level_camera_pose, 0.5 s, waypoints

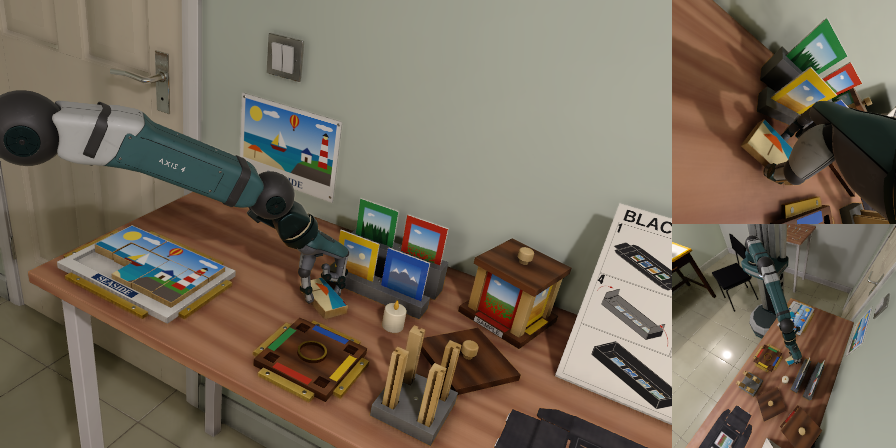R 49 643 919, 7 99 -13, 87 0 49, 27, tips 15 17 124, 15 74 125, 6 44 64. Base. Camera 664, 5 48 88, 99 -11 0
R512661480507599487587500549027t500500500i500500500m500500500 B500500500

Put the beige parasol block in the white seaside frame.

R512660480498600506598500522012t501514498i501487498
